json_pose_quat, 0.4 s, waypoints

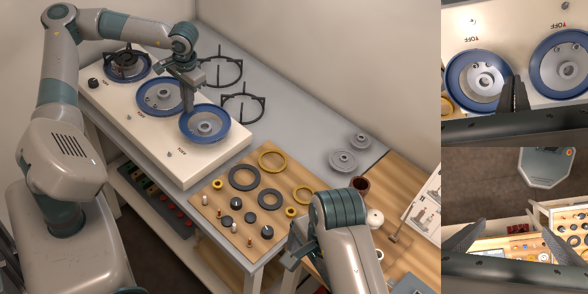R 431 -261 274, 0 0 -100, 0 100 0, 128. L 472 442 106, 0 0 -100, -28 96 0, 4. Base. Camera 108 -522 1135, 28 58 -77, 90 -44 0
{"right": {"position": [0.431, -0.261, 0.274], "rotation": [0.001, 0.000, -1.000, 0.000], "gripper": 0.128}, "left": {"position": [0.472, 0.442, 0.106], "rotation": [0.002, 0.142, -0.990, 0.000], "gripper": 0.004}, "base": [0.000, 0.000, 0.000]}

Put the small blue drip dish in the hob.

{"right": {"position": [0.432, -0.261, 0.274]}, "left": {"position": [0.472, 0.444, 0.097], "rotation": [0.001, 0.144, -0.990, -0.002], "gripper": 0.000}}
